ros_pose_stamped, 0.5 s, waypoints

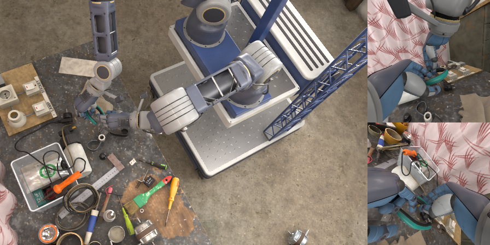R 709 -61 159, -1 9 -100, 100 10 0, 7, tips 13 28 104, 17 48 105, 5 46 105, -10 44 102. L 656 -41 156, 29 -70 -65, -93 -4 -38, 16, tips 12 -19 104, 13 -59 105, 5 -37 62, -8 -34 55. Camera 847 471 1381, -32 -26 -91, -85 49 16
right_pose: {position: {x: 0.7089, y: -0.0610, z: 0.1593}, orientation: {x: -0.671, y: -0.740, z: -0.028, w: 0.033}}
right_gripper: {position: 0.0066}
right_thumb: {thumb_x: 0.0135, thumb_y: 0.0278, thumb_z: 0.1043}
right_index: {index_x: 0.0174, index_y: 0.0477, index_z: 0.1048}
right_middle: {middle_x: 0.0054, middle_y: 0.0464, middle_z: 0.1049}
right_ring: {ring_x: -0.0103, ring_y: 0.0437, ring_z: 0.1024}
left_pose: {position: {x: 0.6559, y: -0.0413, z: 0.1559}, orientation: {x: 0.601, y: -0.681, z: 0.397, w: 0.135}}
left_gripper: {position: 0.0158}
left_thumb: {thumb_x: 0.0125, thumb_y: -0.0195, thumb_z: 0.1043}
left_index: {index_x: 0.0125, index_y: -0.0591, index_z: 0.1049}
left_middle: {middle_x: 0.0053, middle_y: -0.0367, middle_z: 0.0623}
left_ring: {ring_x: -0.0082, ring_y: -0.0338, ring_z: 0.0555}

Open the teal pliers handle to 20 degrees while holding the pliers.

right_pose: {position: {x: 0.7086, y: -0.0606, z: 0.1594}, orientation: {x: -0.671, y: -0.740, z: -0.028, w: 0.033}}
right_gripper: {position: 0.0000}
right_thumb: {thumb_x: 0.0145, thumb_y: 0.0630, thumb_z: 0.0853}
right_index: {index_x: 0.0163, index_y: 0.0265, index_z: 0.0940}
right_middle: {middle_x: 0.0041, middle_y: 0.0356, middle_z: 0.0988}
right_ring: {ring_x: -0.0097, ring_y: 0.0395, ring_z: 0.1002}
left_pose: {position: {x: 0.6570, y: -0.0411, z: 0.1556}, orientation: {x: 0.601, y: -0.680, z: 0.397, w: 0.134}}
left_gripper: {position: 0.0092}
left_thumb: {thumb_x: 0.0125, thumb_y: -0.0245, thumb_z: 0.1043}
left_index: {index_x: 0.0125, index_y: -0.0561, index_z: 0.1049}
left_middle: {middle_x: 0.0053, middle_y: -0.0371, middle_z: 0.0620}
left_ring: {ring_x: -0.0080, ring_y: -0.0337, ring_z: 0.0559}
